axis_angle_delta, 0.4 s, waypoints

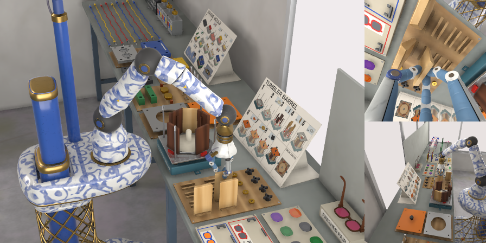R 429 -274 123, 0 0 -100, 0 100 0, 7, tips 0 -16 146, 7 7 144, -6 6 145. Base. Camera -224 -1748 1349, 27 80 -53, 95 -32 0

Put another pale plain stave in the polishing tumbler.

position: 0.0 0.0 1.2; rotation: -0.13 -0.41 -0.90 1.1; gripper: 0.0; thumb: 0.0 1.4 -0.7; index: -0.6 -1.1 -0.6; middle: 0.7 -1.2 -0.7
base: 0.0 0.0 0.0
